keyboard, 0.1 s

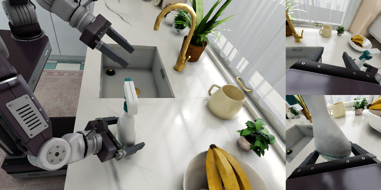R 28 498 296, 68 50 54, 62 0 -78, 110. L -6 310 472, 84 52 -14, -16 0 -99, 76. Camera 561, 11 72 69, 99 -15 0

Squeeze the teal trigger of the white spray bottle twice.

-
